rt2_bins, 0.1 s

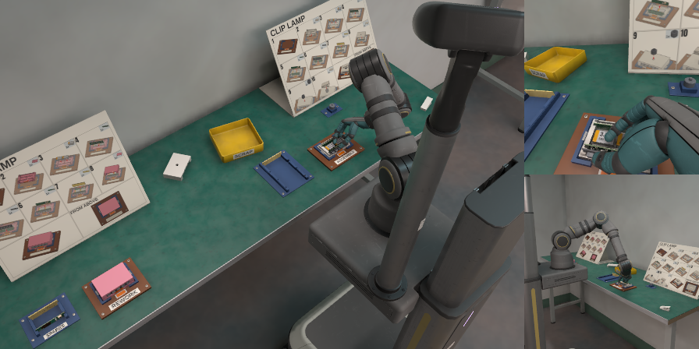R 393 -151 45, -8 75 -66, 96 -12 -25, 8, tips 12 26 105, 12 56 105, 6 37 62. Base. Camera -338 738 1252, 50 -40 -77, -63 -77 -1

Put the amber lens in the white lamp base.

0 127 122 133 128 128 128 235 128 128 128 128 128 128 128 128 128 128 128 128
